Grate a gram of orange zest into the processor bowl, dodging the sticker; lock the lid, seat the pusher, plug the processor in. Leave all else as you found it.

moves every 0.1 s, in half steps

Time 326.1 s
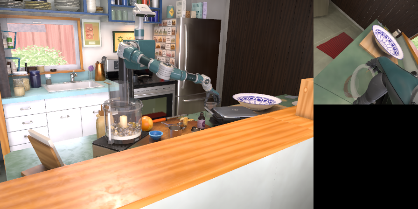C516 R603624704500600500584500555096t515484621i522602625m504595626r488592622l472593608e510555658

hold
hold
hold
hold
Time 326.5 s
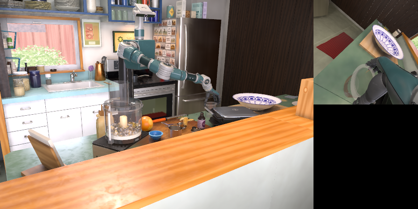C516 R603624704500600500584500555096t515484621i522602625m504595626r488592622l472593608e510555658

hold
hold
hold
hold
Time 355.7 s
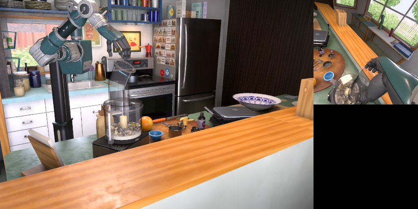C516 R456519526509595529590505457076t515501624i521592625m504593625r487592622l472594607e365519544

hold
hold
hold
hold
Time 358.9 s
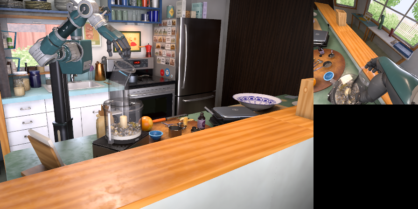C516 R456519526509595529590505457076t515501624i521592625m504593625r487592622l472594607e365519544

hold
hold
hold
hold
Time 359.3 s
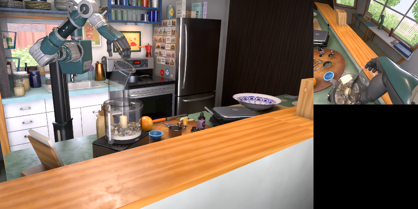C516 R456519526509595529590505457076t515501624i521592625m504593625r487592622l472594607e365519544

hold
hold
hold
hold
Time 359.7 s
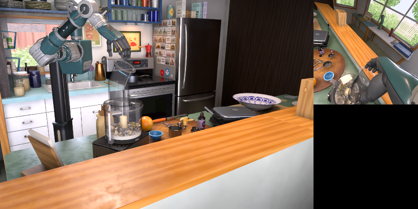C516 R456519526509595529590505457076t515501624i521592625m504593625r487592622l472594607e365519544

hold
hold
hold
hold
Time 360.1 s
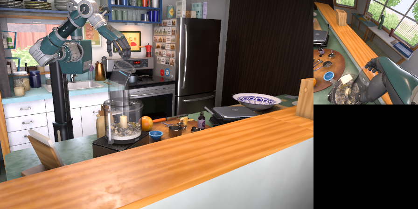C516 R456519526509595529590505457076t515501624i521592625m504593625r487592622l472594607e365519544

hold
hold
hold
hold
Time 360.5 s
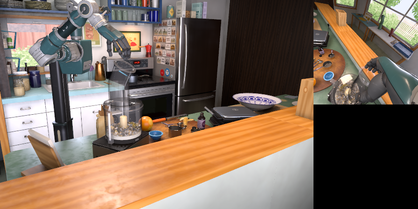C516 R456519526509595529590505457076t515501624i521592625m504593625r487592622l472594607e365519544

hold
hold
hold
hold
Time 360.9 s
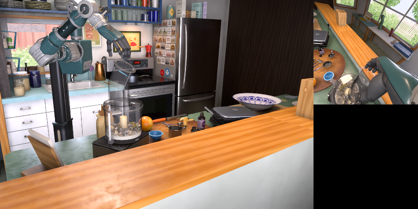C516 R456519526509595529590505457076t515501624i521592625m504593625r487592622l472594607e365519544

hold
hold
hold
hold
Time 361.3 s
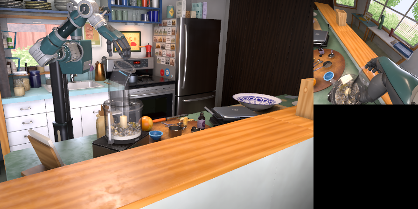C516 R456519526509595529590505457076t515501624i521592625m504593625r487592622l472594607e365519544

hold
hold
hold
hold
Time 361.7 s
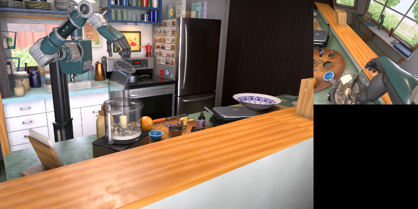C516 R456519526509595529590505457076t515501624i521592625m504593625r487592622l472594607e365519544

hold
hold
hold
hold
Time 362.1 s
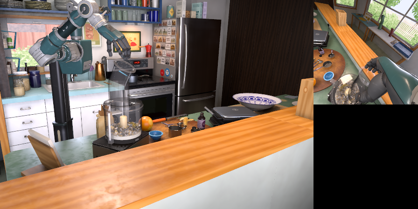C516 R456519526509595529590505457076t515501624i521592625m504593625r487592622l472594607e365519544

hold
hold
hold
hold
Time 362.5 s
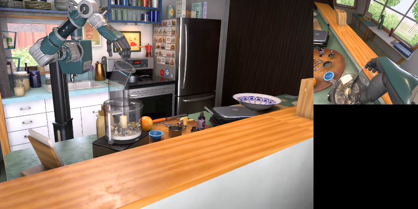C516 R456519526509595529590505457076t515501624i521592625m504593625r487592622l472594607e365519544

hold
hold
hold
hold
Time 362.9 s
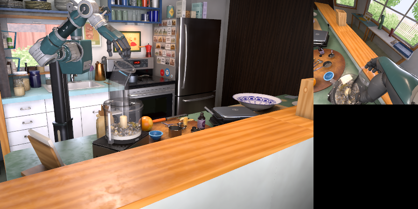C516 R456519526509595529590505457076t515501624i521592625m504593625r487592622l472594607e365519544

hold
hold
hold
hold
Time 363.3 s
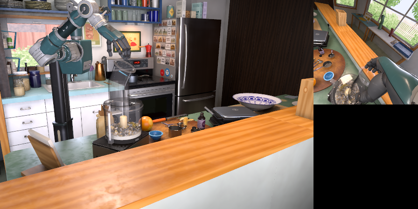C516 R456519526509595529590505457076t515501624i521592625m504593625r487592622l472594607e365519544

hold
hold
hold
hold
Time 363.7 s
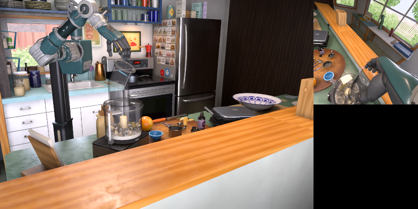C516 R456519526509595529590505457076t515501624i521592625m504593625r487592622l472594607e365519544

hold
hold
hold
hold
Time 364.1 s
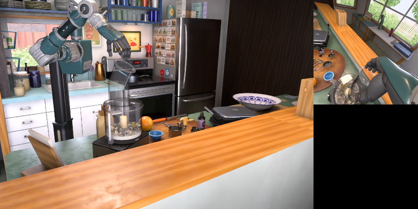C516 R456519526509595529590505457076t515501624i521592625m504593625r487592622l472594607e365519544

hold
hold
hold
hold
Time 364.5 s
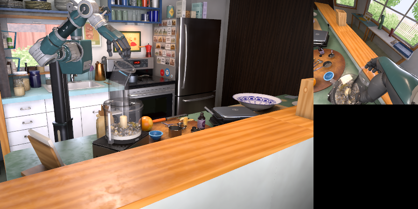C516 R456519526509595529590505457076t515501624i521592625m504593625r487592622l472594607e365519544

hold
hold
hold
hold
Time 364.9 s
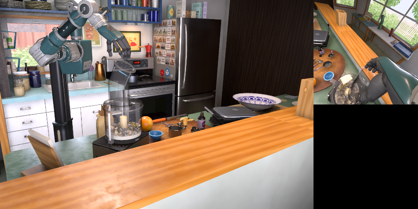C516 R456519526509595529590505457076t515501624i521592625m504593625r487592622l472594607e365519544

hold
hold
hold
hold
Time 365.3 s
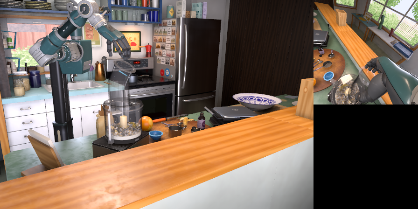C516 R456519526509595529590505457076t515501624i521592625m504593625r487592622l472594607e365519544

hold
hold
hold
hold
